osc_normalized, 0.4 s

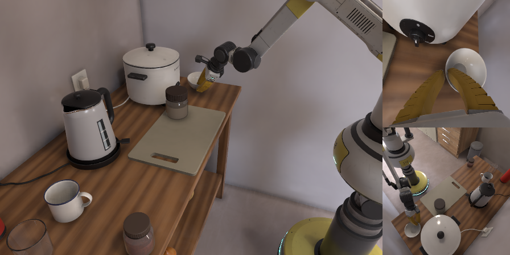R 745 -292 34, 50 -27 -82, 26 -86 45, 8. Camera 371 846 644, 28 -77 -57, -94 -35 1

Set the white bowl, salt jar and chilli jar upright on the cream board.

[0.001, 0.003, 0.111, 0.000, 0.000, 0.000, 0.97]
